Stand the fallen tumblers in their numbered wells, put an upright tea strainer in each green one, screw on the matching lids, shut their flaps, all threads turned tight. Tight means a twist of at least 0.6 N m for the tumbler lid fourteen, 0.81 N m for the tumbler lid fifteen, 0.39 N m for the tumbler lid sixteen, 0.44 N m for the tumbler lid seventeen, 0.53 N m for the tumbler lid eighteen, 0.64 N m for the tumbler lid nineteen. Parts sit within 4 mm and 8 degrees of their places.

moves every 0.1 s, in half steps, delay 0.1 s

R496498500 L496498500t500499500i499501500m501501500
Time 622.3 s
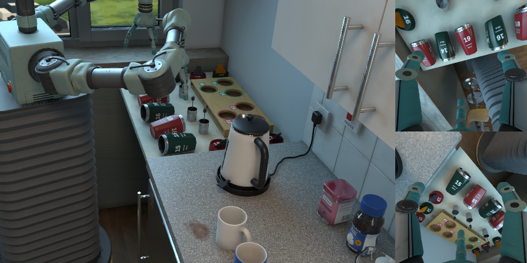C531 R491678621500600500447500585142t500418647i571541647m429541647e480640555 L455677722500600500553500415142t500582647i571459647m429459647e390628749

L494508503500506498500t500491500i492505500m508505500
L491524511501514492500t500488500i490506500m510506500
R498496502 L483554526506530485500t500489500i490505500m510505500
L473586541509548475500t500492500i491505500m509505500
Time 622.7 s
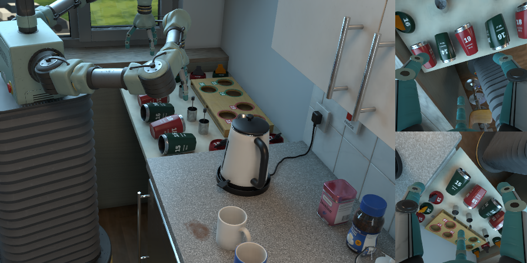C531 R491678621500600500448500585142t500418647i571541647m429541647e480640555 L454681723504600501546499411125t500570647i561465647m439465647e388631752

L466614552516564468500t500494500i496502500m504502500
L461626558522578462500t500495500i496502500m504502500
L461624556528580463500t500501500i496502500m504502500
L464614548530574465500t500492501i481511500m519511500
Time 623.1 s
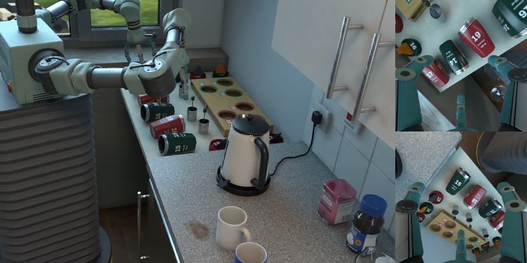C531 R491678622500600500447500585142t500418647i571541647m429541647e480640555 L449703734527596507503506400112t500564647i555468647m445468647e372646764

L472590537525558473500t500498500i499501500m501501500
L479562524520542480500t500492500i492505500m508505500
L488534515513524489500t500502499i508495499m492495499
Li506497499m494497499
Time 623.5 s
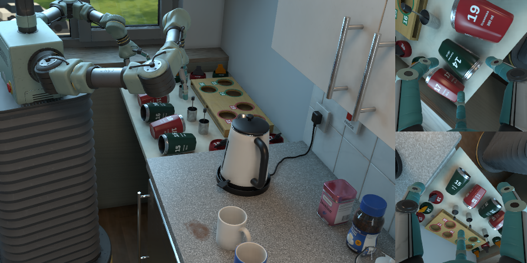C531 R491677621500600500448500585142t500418647i571541647m429541647e480640555 L446716739542590509476521405096t500559647i547473647m453473647e360656768

hold
hold
hold
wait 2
L496496500
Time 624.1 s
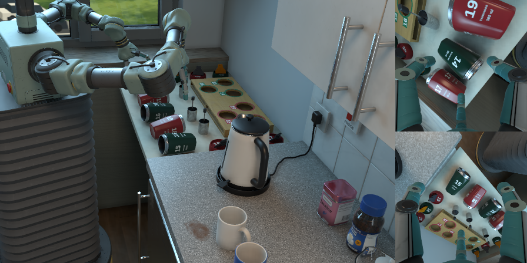C531 R491678621500600500447500585142t500418647i571541647m429541647e480640555 L445717739542590510475522406108t500562647i554469646m446469646e359656768

L496494500
hold
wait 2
L504510500
L512524501
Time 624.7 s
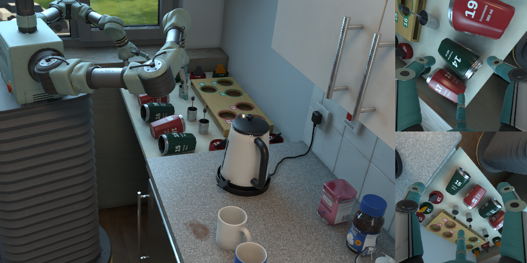C531 R491678621500600500447500585142t500418647i571541647m429541647e480640555 L445716739542590510475522406108t500562647i554469646m446469646e359656768

L522544503
L528554503
L526554503
L520542504t500492500i496502500m504502500
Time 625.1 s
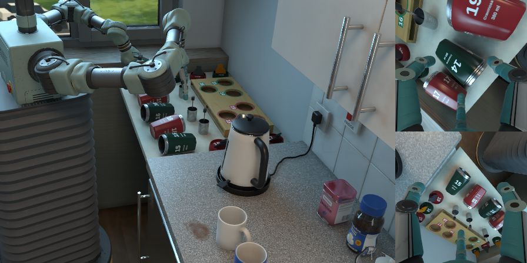C531 R491678621500600500448500585142t500418647i571541647m429541647e480640555 L450725740542590509475522406108t500562647i554469646m446469646e364661767

L514530504t500491500i495503500m505503500
L508524501t500493500i495503500
L506516501t500499500i495503500m505503500
L504508500t500506500i495503500m501500500
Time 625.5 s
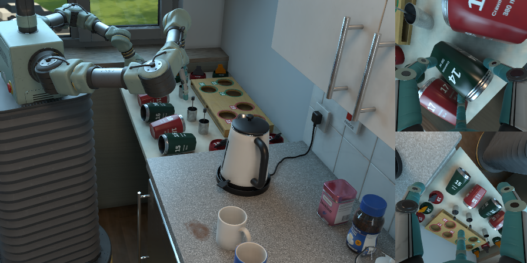C531 R491678621500600500447500585142t500418647i571541647m429541647e480640555 L452731741542590510475522406097t500555647i549472646m450471646e366664766

L502504500i495503500
Lt500504500i495503500
Lt500498500i499500500m501501500
Lt500491500i492504500m509506500
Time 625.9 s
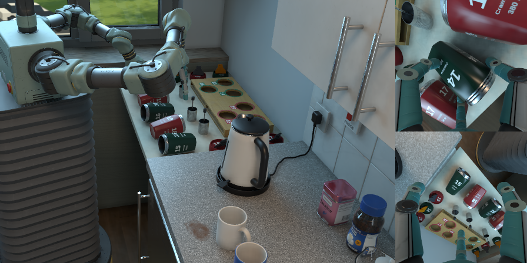C531 R491678621500600500448500585142t500418647i571541647m429541647e480640555 L453732741543590510475522406096t500560647i545474646m451471646e366665766

hold
Lt500493500i492505500m509505500
Lt500493500i490505500m509505500
L496496500t500492500i489506499m510506500
L498494500t500491500i488507499m511507500
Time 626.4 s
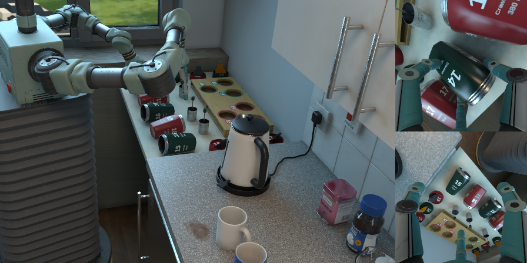C531 R491678621500600500447500585142t500418647i571541647m429541647e480640555 L453732741543590510475522406090t500555647i544475647m454473647e366665766

L498492500t500490499i487507498m512508499
L498492500t500489499i487507498m513509498
L498492500t500488499i487507498m514510498
L496492500t500488499i487507498m515512498
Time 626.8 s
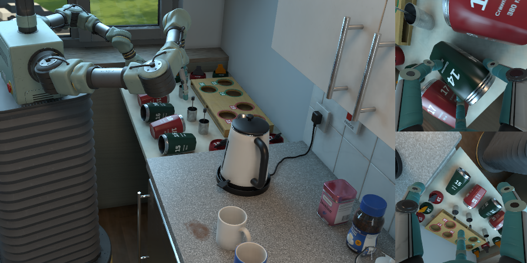C531 R491678621500600500447500585142t500418647i571541647m429541647e480640555 L453731741543590510475522406086t500554647i540477646m455472647e366664766

L498490500t500487499i487507498m516513498
L496490498t500486499i487507498m517514497
L498482498t500485499i487507498m518515497
L498472498t500484498m519517496
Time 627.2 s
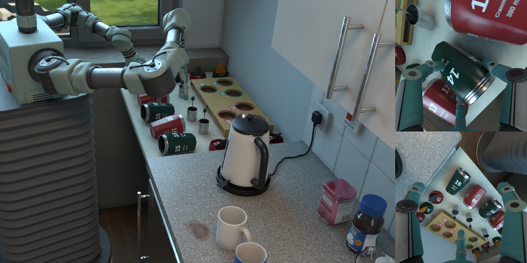C531 R491678621500600500447500585142t500418647i571541647m429541647e480640555 L453729741543590510475522406083t500554647i536479646m456472647e366663766

L498450500t500482498i489506498m520518496
L498432500500498500500t500481498m521520495
L502420504498496498500t500480497i496502499m521523494
L505416511496492498500t500479497m521525493
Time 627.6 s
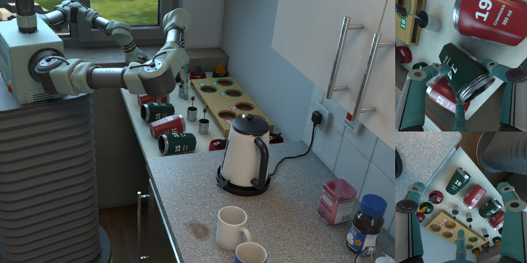C531 R491678621500600500447500585142t500418647i571541647m429541647e480640555 L453719741543590510476522405075t500553646i527484644m457471647e365658766

L512422521488476497500t500478497i498501500m522527493
L516430532479458494500t500477497i497501499m522529492
L521440541467436490500t500476496i496502499m523530491
L525444545459418485500t499475496i495502499m524531490
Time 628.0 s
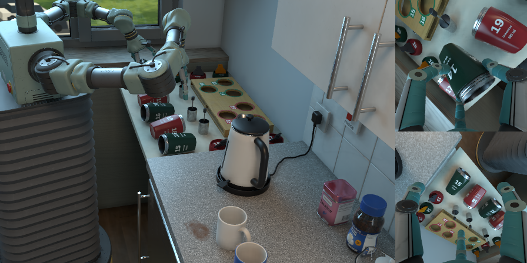C531 R491678621500600500448500585142t500418647i571541647m429541647e480640555 L456707746544590509498511401074t500553646i526484644m457472647e365653767

R496498500 L527448549451406484500t499473495m525532489
L529454550449402484500t499472495m527533489
L530462554447400484500t499471495m528534488
L532472556446400484500t499470494i496502499m528535487
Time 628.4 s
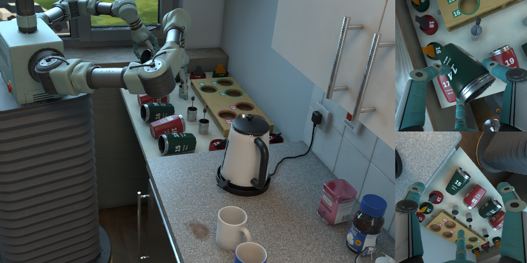C531 R491678621500600500447500585142t500418647i571541647m429541647e480640555 L462699755547588508554479419074t500553646i525484644m457472647e366655766

L533482560446400484500
L535490562444402483500
L537494563444402483500t499470494i495503498m528537486
L537496565444402483500
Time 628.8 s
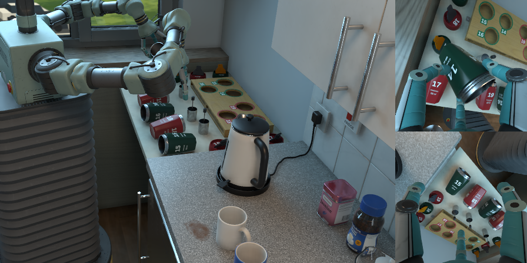C531 R491678621500600500447500585142t500418647i571541647m429541647e480640555 L469697767550586507585453476073t500553646i525484644m456473646e370659765

L537496563441404485500t499469494m529538485
L535498564441404485500
L537498563439404485500t499469493i497502499m530537485
L535500562441406485500
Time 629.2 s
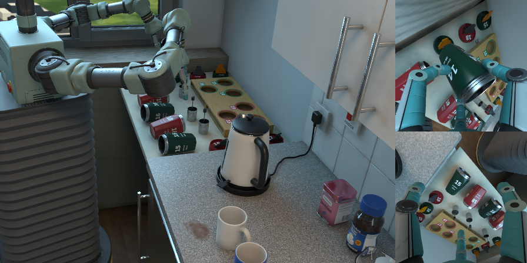C531 R491678621500600500447500585142t500418647i571541647m429541647e480640555 L476697778553584507574450545073t500553646i525484644m456473646e376663762

L532510556445414488500
L527524549451426488500t499469494i498502500m530536485
L520530535465446492500
L511526523477464493500
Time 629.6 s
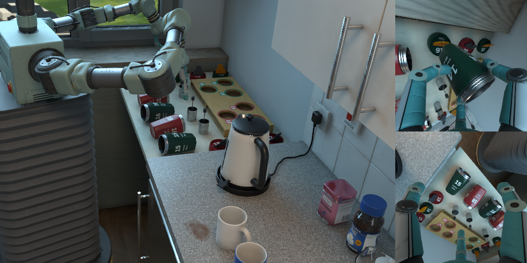C531 R491678621500600500447500585142t500418647i571541647m429541647e480640555 L482701788556583506538468587074t500553646i525484644m456473646e384665758

L505514511488482497500
hold
hold
hold
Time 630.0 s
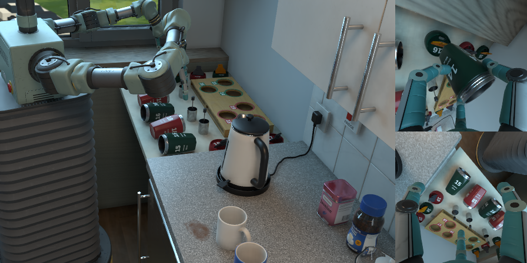C531 R491678621500600500447500585142t500418647i571541647m429541647e480640555 L483703790556583506531472591074t500553646i525485644m456473646e386666757

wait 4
Lt499469494i499502500
hold
hold
B501502497
B503506486
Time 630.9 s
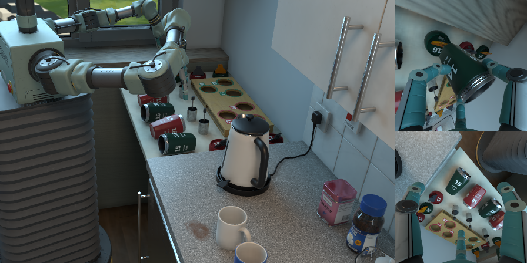C531 R491678621500600500448500585142t500418647i571541647m429541647e479640555 L483703789556583506531472591074t500553646i526485645m456473646e386666757

L496496498 B507512471
B511519456
B515525444
B518529434
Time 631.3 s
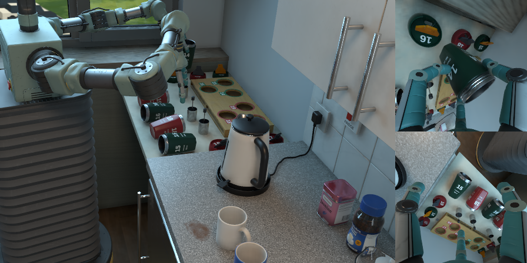C531 R489678614500600500458500591142t500418647i571541647m429541647e470640550 L501703782557582500542472586074t500553646i526485645m456473646e401666761

B520531428
B520532425
B519531426
B518529431
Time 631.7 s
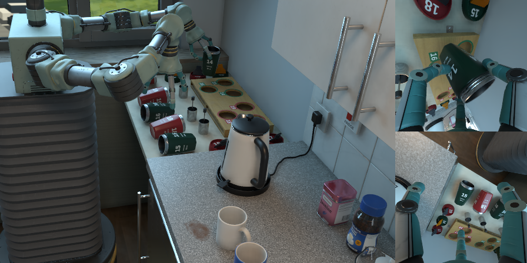C531 R484678603500600500478500598142t500418647i571541647m429541647e452640543 L531703764555583487559472576074t500553646i526485645m456473646e429666764

B516526439
B513522449
B510517462
B506510478
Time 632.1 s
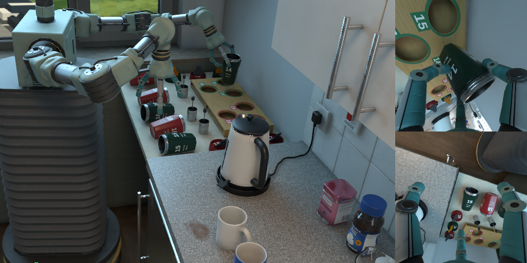C531 R479678595500600500493500600142t500418647i571541647m429541647e438640541 L550703747552583479570472566074t500553646i526485645m456473646e449666763

hold
hold
hold
hold
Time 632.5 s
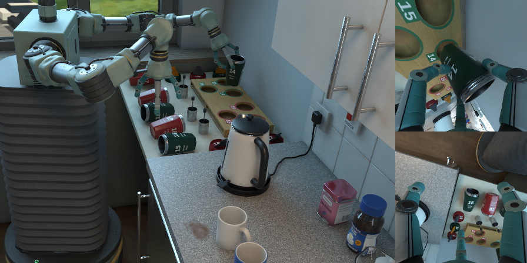C531 R478677594500600500494500600142t500418647i571541647m429541647e437640541 L551703745552582479571472565074t500553646i526485645m456473646e451666763

hold
hold
hold
hold
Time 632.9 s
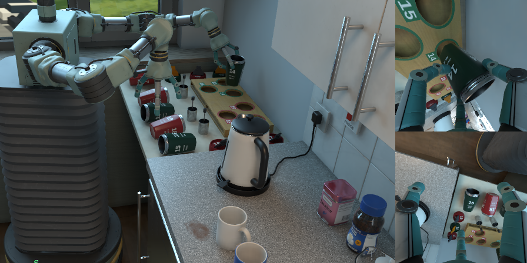C531 R479678594500600500494500600142t500418647i571541647m429541647e437640541 L552703746552583479571472565074t500553646i526485645m456473646e451666763

hold
Lt499469493i500501500
hold
hold
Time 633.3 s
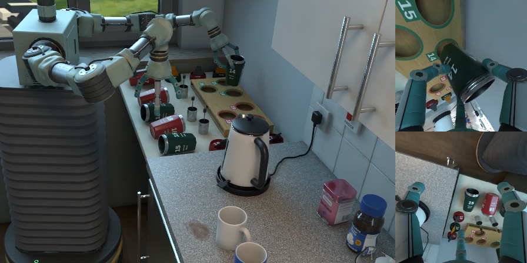C531 R479678594500600500494500600142t500418647i571541647m429541647e437640541 L551703746552583479571472565074t500553646i526485645m456473646e451666763

L496504496500500498500
L499514490498502496500
L500532484499504494500
L500546480497504492500
L500558484
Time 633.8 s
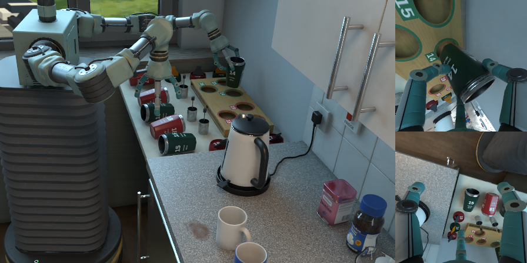C531 R479678594500600500494500600142t500418647i571541647m429541647e437640541 L552707744554581477571471564074t500553646i526485645m456473646e450671763

L497556492
L496546500
L496534500t499476496m527527490
L496522500t500492500i500501500m509509499
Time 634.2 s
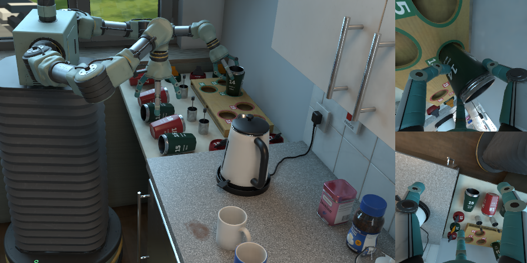C531 R479678594500600500494500600142t500418647i571541647m429541647e437640541 L552717742555580476571470564074t500553646i526485645m456473646e449676763

L496512500t500501500i501500500m499500500
Lt500502500i501499500m497500500
Lt500503500i503498500m496500500
Lt500504500i504497500m496500500
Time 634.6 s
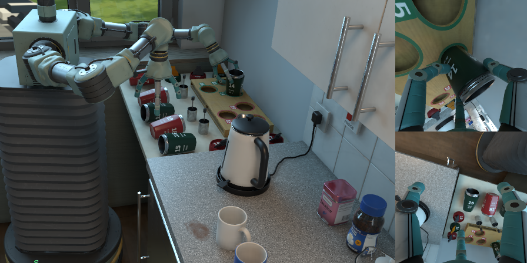C531 R479678594500600500494500600142t500418647i571541647m429541647e437640541 L552720742555580476571470564078t500556646i527484645m455470646e449677762

Lt500510500i518490501m489497500
Lt500509500i521488502m492497500
Lt500505500i518490501m496499500
Lt500498500i510494500m502502500
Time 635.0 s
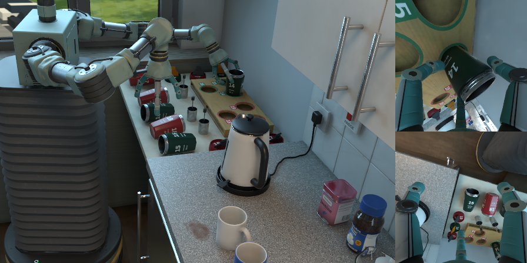C531 R479678594500600500494500600142t500418647i571541647m429541647e437640541 L552720742555580476571470564104t500565646i545474647m446468647e449677762

L494494501t500495500m502502500
L490486503t500495500
L479474508t500499500i504498500m498499500
L466454512t500501500
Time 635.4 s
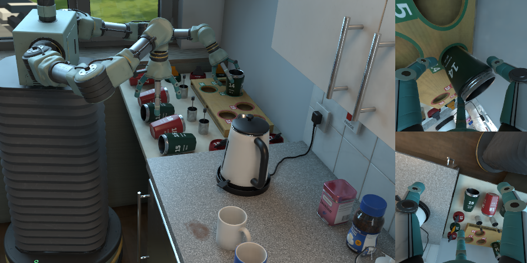C531 R479678594500600500494500600142t500418647i571541647m429541647e437640541 L552719742555580476571470564104t500561646i551470646m448470647e448677764

L452440513502500500500
L439434503504504500500
L425442485508510499500
L410458459521524496500
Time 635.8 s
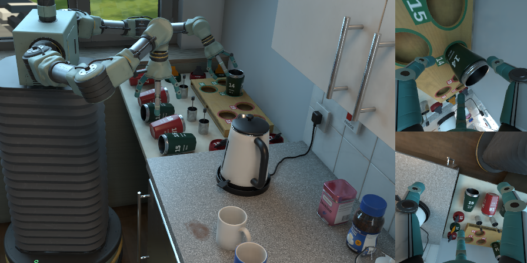C531 R479678594500600500494500600142t500418647i571541647m429541647e437640541 L543709744555580477571469563108t500562646i554469647m446469647e442674774

L397474434537540494500
L387484411555560492500
L381492398567576492500
L378496391575586495500
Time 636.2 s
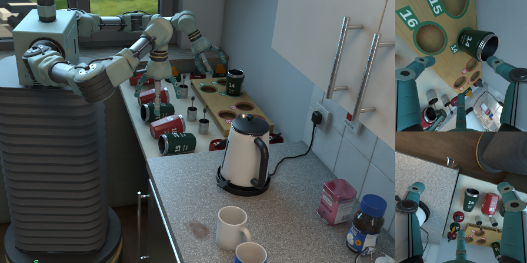C531 R479678594500600500494500600142t500418647i571541647m429541647e437640541 L525704732554583483582453532108t500562646i554469646m446469647e436669781

L376498389577592499500
L376496389576594501500
L374496389574594504500
L376496389574594506500
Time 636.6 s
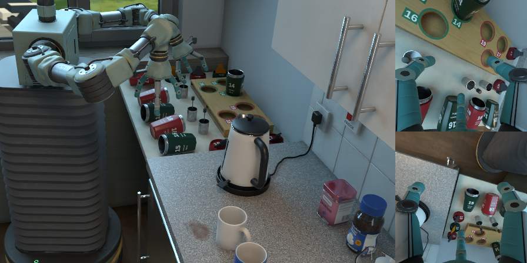C531 R479678594500600500494500600142t500418647i571541647m429541647e437640541 L503704713549587495579453461108t500562646i554469646m446469647e442657776

L376496391571594510500
L376498391571596514500
L377504395568592518500
L384524402562586519500
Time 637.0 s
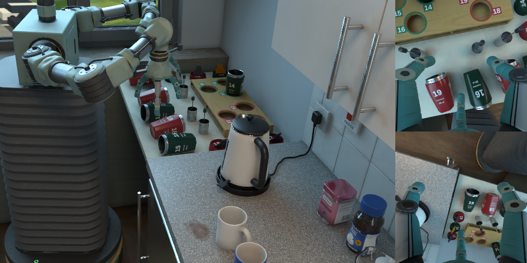C531 R479678594500600500494500600142t500418647i571541647m429541647e437640541 L481705693545589507541487410108t500562646i554469646m446469647e454641755

L399544414552572520500
L425560437536554516500
L450556460523534511500
L474536483
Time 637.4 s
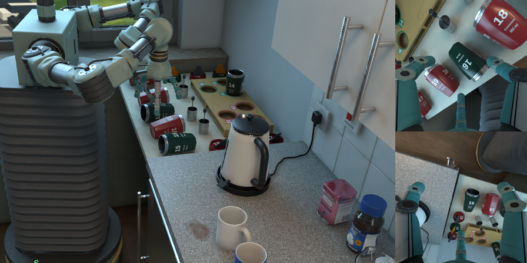C531 R479678593500600500494500600142t500418647i571541647m429541647e437640541 L464713679540590518499520402108t500562646i554469646m446469647e461639731

L489514495502506502500
hold
hold
hold
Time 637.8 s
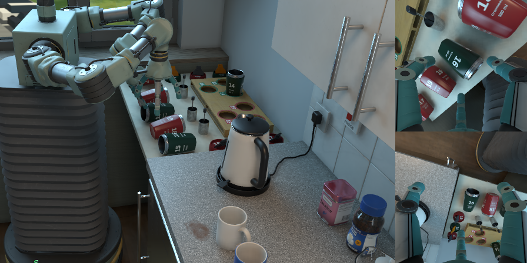C531 R479678594500600500494500600142t500418647i571541647m429541647e437640541 L462716677540590518494522403108t500562646i554469646m446469647e461640729

L498498500
hold
L500500502
hold
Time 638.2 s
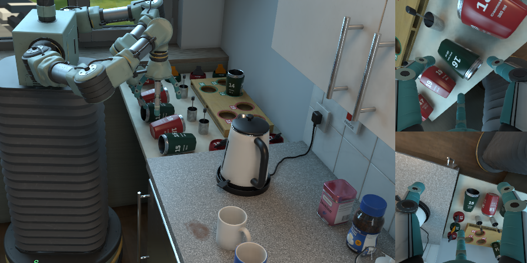C531 R479678594500600500494500600142t500418647i571541647m429541647e437640541 L462716677540590518494522403108t500562646i554469646m446469647e461640729

hold
hold
L502510502500498500500
L509524505
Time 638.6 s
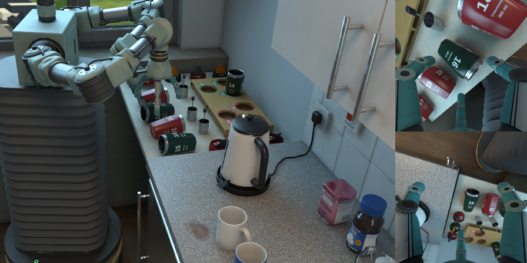C531 R479678594500600500494500600142t500418647i571541647m429541647e437640541 L463717677540590518494522403108t500562646i554469646m446469647e461640729

L519544508500496500500
L525558513
L523556513
L517546512t500494500i496502500m503502500e502544514
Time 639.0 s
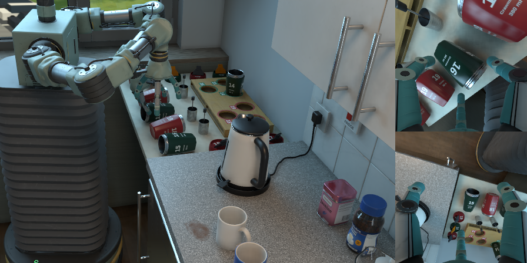C531 R479678594500600500494500600142t500418647i571541647m429541647e437640541 L467726679539590519496522403108t500562646i554469646m446469647e462647730

L513532510t500493500i495503500m504502500
L509526509m504502500
L505516507t500498500i495503500m504502500
L504508504i495503500m504503500
